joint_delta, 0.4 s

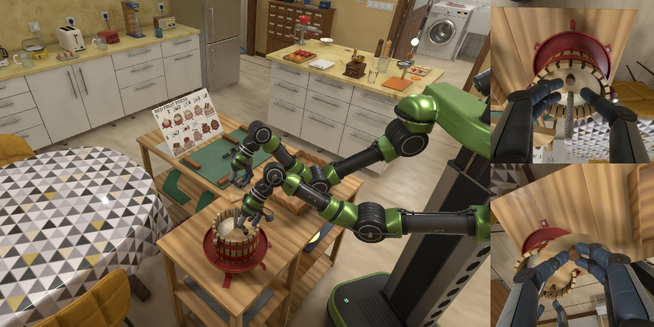R joints 16 49 91 19 -102 157, 693 -364 1026, 3 -4 -100, -96 -29 -2, 7, tips 0 -12 144, 12 13 146, -12 11 145. L joints -35 64 52 -30 -86 -120, 721 -179 992, 8 -17 -98, 90 44 0, 26, tips 0 21 145, 12 -21 147, -12 -24 147. Torso joints 490. Base. Camera 981 543 1844, -26 -76 -60, -95 30 2

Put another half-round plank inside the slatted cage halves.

R444604247524584426493t500520490i500476487m500485493 L497400738496377433499t500501501i500501500m500503500 B500500500
